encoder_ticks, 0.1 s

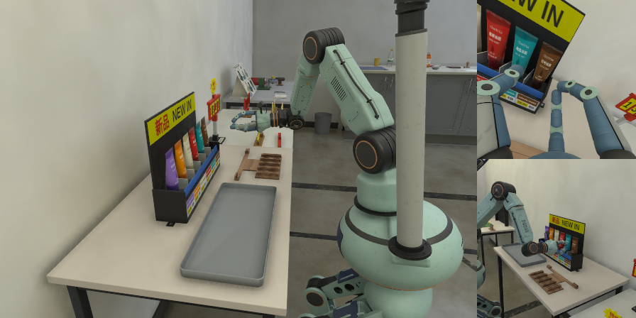R joints 46 32 113 114 79 -59, 521 -254 200, 95 30 -10, 30 -95 -6, 41, tips 0 -66 147, 9 5 146, -9 5 147. Torso joints 209. Base. Camera 29 900 567, 35 -85 -39, -93 -38 -1
2570,2417,3338,3351,2943,1376,41,0,-66,147,9,5,146,-9,5,147,209,0,0,2048

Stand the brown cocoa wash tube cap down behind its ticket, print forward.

done
